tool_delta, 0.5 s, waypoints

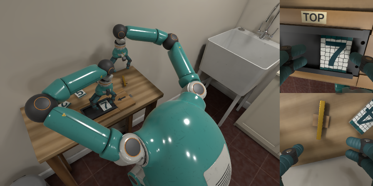R -70 620 807, 1 100 0, -91 1 -42, 69, tips 0 -47 146, 12 39 141, -12 39 141. L -142 679 561, -12 99 -9, 79 15 59, 69, tips 0 47 141, 12 -39 140, -12 -39 140. Base. Camera 715, 6 71 70, 100 -8 0

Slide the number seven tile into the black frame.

R514542511500500535477t500519495i500491499m500491499 L501490494496500496492t500493500i500500500m500500500 B500500500
